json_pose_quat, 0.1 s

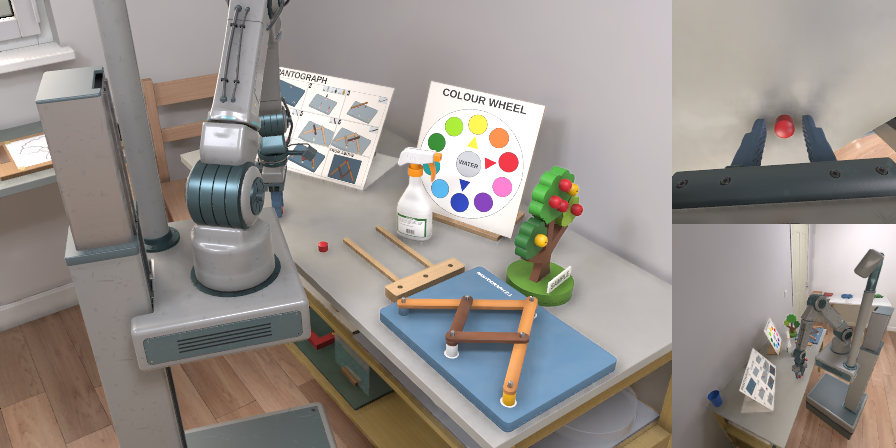R 200 377 16, 0 0 -100, -26 -97 0, 40. Camera 2 -1087 852, 19 83 -52, 97 -25 -4
{"arm": {"position": [0.200, 0.377, 0.016], "rotation": [0.000, -0.992, 0.130, 0.000], "gripper": 0.040}}

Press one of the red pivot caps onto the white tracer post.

{"arm": {"gripper": 0.000}}
